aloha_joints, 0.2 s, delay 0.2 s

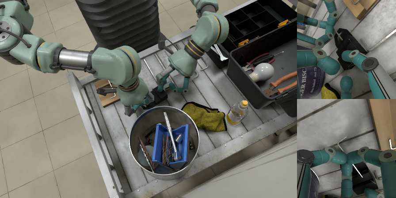R joints 78 24 -90 80 -130 100 79, 558 -122 18, 0 1 -100, -59 81 1, 0, tips 0 -8 132, 7 4 132, -6 4 133. L joints 40 13 -32 84 -136 92 169, 550 -28 36, 10 -78 -62, -92 16 -35, 10, tips 0 0 146, 16 -10 109, -16 -9 108. Torso joints 207. Base. Camera 858 -147 643, -43 9 -90, 44 89 -12
[0.697, 0.230, -0.559, 1.469, -2.382, 1.598, 2.946, 0.07, 0.000, 0.000, 0.146, 0.016, -0.010, 0.109, -0.016, -0.009, 0.108, 1.365, 0.417, -1.567, 1.388, -2.271, 1.745, 1.383, 0.00, 0.000, -0.008, 0.132, 0.007, 0.004, 0.132, -0.006, 0.004, 0.133, 0.207, 0.000, 0.000, 0.000]

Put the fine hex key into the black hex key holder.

[0.689, 0.226, -0.568, 1.452, -2.391, 1.594, 2.942, 0.16, 0.000, 0.020, 0.155, 0.016, -0.010, 0.108, -0.016, -0.010, 0.108, 1.365, 0.387, -1.573, 1.382, -2.284, 1.752, 1.412, 0.00, 0.000, 0.000, 0.127, -0.004, -0.002, 0.123, 0.004, -0.002, 0.124, 0.206, 0.000, 0.000, 0.000]
